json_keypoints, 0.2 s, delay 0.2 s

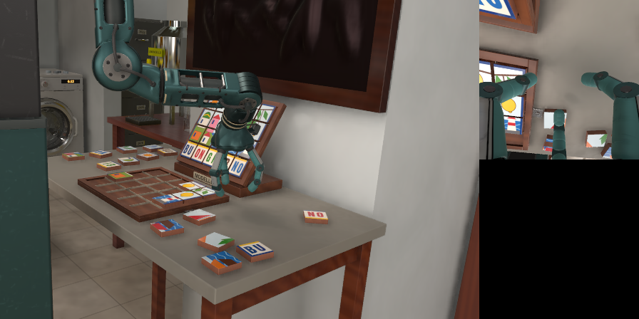R 362 -3 862, 7 0 -100, -15 -99 -1, 73, tips 0 -45 152, 39 22 152, -39 22 152. Base. Camera -206 -912 1195, 52 82 -24, 85 -52 6
{"arm": {"points": [353.4, -3.0, 981.7, 369.2, 43.4, 862.7, 355.3, -48.6, 861.4], "thumb": [0.0, -44.8, 152.0], "index": [38.8, 22.4, 151.7], "middle": [-38.7, 22.4, 152.2]}, "base": [0.0, 0.0, 0.000]}

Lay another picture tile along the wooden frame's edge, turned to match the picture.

{"arm": {"points": [413.9, -49.7, 981.5, 447.7, -14.1, 862.4, 388.1, -85.7, 860.6], "thumb": [0.0, -45.0, 152.1], "index": [39.4, 22.3, 151.8], "middle": [-38.8, 23.0, 152.3]}, "base": [-0.1, 0.0, 0.000]}
